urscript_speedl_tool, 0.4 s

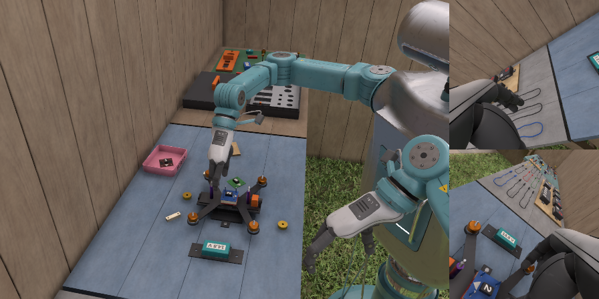R -5 625 793, -1 100 -1, -34 -1 -94, 32, tips 15 14 124, 15 79 126, 6 43 74. L 207 517 444, 0 100 0, 97 0 25, 96, tips 15 12 123, 21 -106 124, 4 -106 125. Base. Camera 744, 0 55 83, 100 -1 0

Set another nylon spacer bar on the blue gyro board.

speedl(in_tool([-0.124, 0.077, -0.002, 0.04, -0.22, 0.69]), a=5) # right
rq_move(172) # right
set_thumb([0.000, 0.000, 0.000]) # right
set_index([0.000, 0.000, 0.000]) # right
set_middle([0.000, 0.000, 0.000]) # right
speedl(in_tool([0.000, 0.000, 0.000, 0.00, 0.00, 0.00]), a=5) # left
rq_move(0) # left
set_thumb([0.000, 0.000, 0.000]) # left
set_index([0.000, 0.000, 0.000]) # left
set_middle([0.000, 0.000, 0.000]) # left
set_base([0.000, 0.000, 0.000])
